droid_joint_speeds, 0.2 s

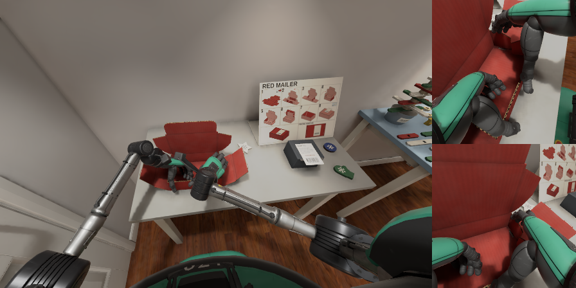R joints 20 18 -59 105 -20 -86 114, 442 -14 62, 35 30 -89, 70 -72 3, 96, tips 15 -37 106, 21 130 107, 5 131 107, -12 131 105, -31 125 83. L joints 21 17 -25 87 50 -83 -15, 413 77 31, -46 -9 -89, -65 71 26, 69, tips 18 -3 124, 21 -89 126, 4 -85 125, -11 -81 120, -27 -84 109. Torso joints 332. Base. Head -8 46. Camera 96 -12 607, 66 -10 -75, -14 -99 1

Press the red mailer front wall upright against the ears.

[-0.01, -0.03, -0.03, -0.05, -0.11, 0.01, 0.08, 0.00, 0.000, 0.000, 0.000, 0.000, 0.000, 0.000, -0.004, -0.002, 0.006, 0.000, 0.000, 0.000, 0.000, 0.000, 0.000, 0.00, 0.00, 0.00, -0.01, 0.00, 0.00, 0.00, 0.29, 0.000, 0.000, 0.000, 0.000, 0.000, 0.000, 0.000, 0.000, 0.000, 0.000, 0.000, 0.000, 0.000, 0.000, 0.000, 0.000, 0.000, 0.000, 0.00, 0.00, 0.00]
